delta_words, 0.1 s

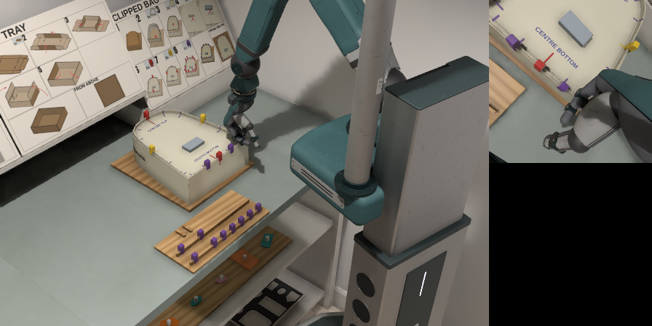R 18 1069 1490, 43 82 -37, -63 57 53, 15, tips 21 8 125, 20 38 111, 6 38 59. Base. Camera 1979, 0 60 80, 100 -1 0

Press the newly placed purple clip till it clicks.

R right 4 down 11 near 3 tipnear 1 tipright 2 open 2t500499500i500499500m498503507
